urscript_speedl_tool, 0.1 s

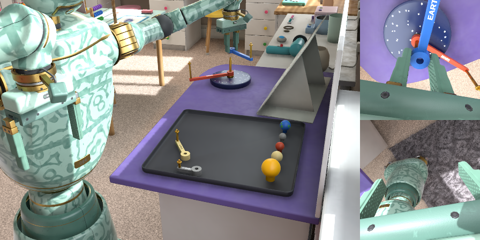R -251 376 633, 0 100 0, -60 0 -80, 110. L 178 522 1579, 1 100 -1, -89 1 -46, 27. Base. Camera 671, -2 47 88, 100 5 0

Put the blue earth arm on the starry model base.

speedl(in_tool([0.000, 0.000, 0.000, 0.00, 0.00, 0.00]), a=5) # right
rq_move(0) # right
speedl(in_tool([-0.057, -0.009, 0.029, 0.01, 0.01, 0.02]), a=5) # left
rq_move(216) # left
set_base([0.000, 0.000, 0.00])
